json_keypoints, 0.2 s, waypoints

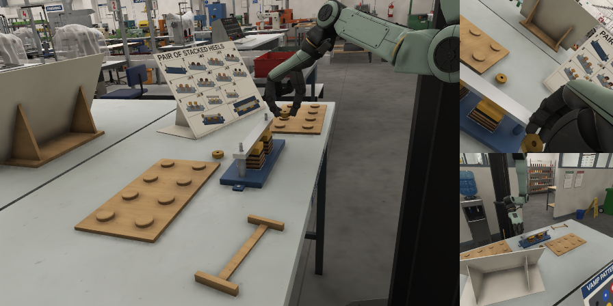R 125 -372 108, -1 0 -100, 59 -81 0, 22, tips 19 35 148, 31 76 150, 8 76 149, -13 49 72. Base. Camera 748 337 368, -48 -79 -38, -84 54 -7
{"arm": {"points": [126.2, -371.3, 227.6, 112.6, -354.4, 107.7, 137.5, -388.8, 107.5], "thumb": [19.2, 34.7, 148.4], "index": [31.1, 76.2, 150.1], "middle": [7.5, 76.3, 149.2], "ring": [-13.4, 49.0, 72.0]}, "base": [0.0, 0.0, 0.000]}

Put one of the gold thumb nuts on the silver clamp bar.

{"arm": {"points": [153.4, -396.5, 254.8, 144.3, -385.5, 134.8, 161.6, -407.5, 134.7], "thumb": [21.1, 51.5, 144.0], "index": [29.7, 67.0, 147.4], "middle": [7.3, 68.8, 146.3], "ring": [-13.3, 49.5, 70.4]}}
